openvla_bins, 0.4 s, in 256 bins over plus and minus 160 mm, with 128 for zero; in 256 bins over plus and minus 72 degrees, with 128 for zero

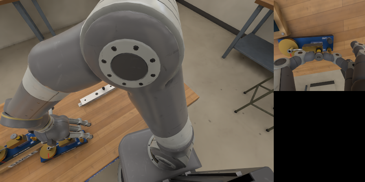R -311 207 607, 0 54 84, 94 -28 17, 17, tips 0 -23 158, 30 94 177, 0 18 160, -30 94 177. Base. Camera 720, 0 -53 -85

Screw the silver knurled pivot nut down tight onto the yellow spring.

128 128 128 128 121 118 29 128 123 130 128 128 128 128 134 131 128 128 128 128 128 128
